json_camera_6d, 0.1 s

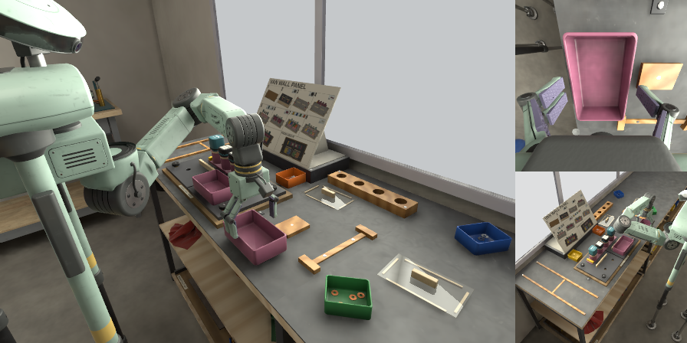R -11 132 779, 7 91 42, 84 -28 47, 112. Base. Camera 514, -7 -91 -42
{"arm": {"position": [-0.011, 0.132, 0.779], "rotation": [-0.543, -0.317, 0.778, 0.837, -0.283, 0.469], "gripper": 0.112}, "base": [0.000, 0.000, 0.000]}

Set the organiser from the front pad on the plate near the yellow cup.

{"arm": {"position": [-0.010, 0.151, 0.787], "rotation": [-0.542, -0.316, 0.779, 0.837, -0.285, 0.467], "gripper": 0.112}, "base": [0.000, 0.000, 0.000]}
